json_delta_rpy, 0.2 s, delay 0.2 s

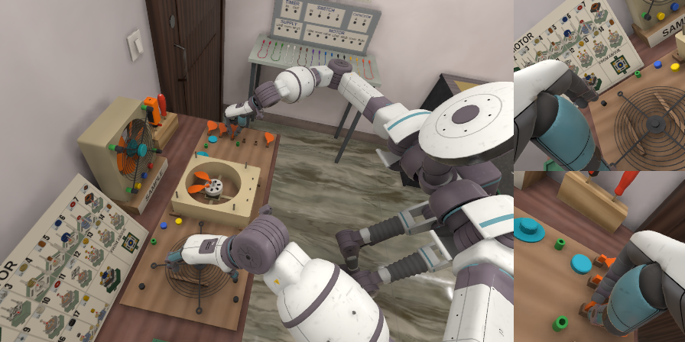R 709 -506 876, 5 -2 -100, 90 -42 5, 0, tips 22 45 153, 25 68 155, 9 54 81. L 863 164 1017, 0 0 -100, -94 34 0, 119, tips 22 14 152, 30 -130 154, 6 -130 154. Base. Camera 860 443 1697, -20 -64 -74, -98 17 11

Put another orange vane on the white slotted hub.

{"right": {"position": {"x": 13.2, "y": 36.2, "z": 19.9}, "middle": {"middle_x": 0.0, "middle_y": 0.8, "middle_z": -1.7}}}
